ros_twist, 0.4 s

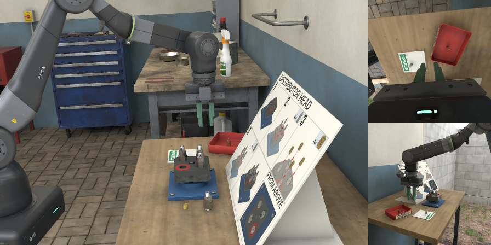R 583 259 98, 1 0 -100, 99 16 1, 21. Base. Camera 713 -873 475, -16 94 -31, 99 15 -5

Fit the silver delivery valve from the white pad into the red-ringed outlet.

twist: {linear: {x: -0.143, y: -0.086, z: -0.062}, angular: {x: 0.00, y: 0.00, z: 0.00}}
gripper: {position: 0.021}
cmd_vel: {linear: {x: 0.000, y: 0.000}, angular: {z: 0.000}}
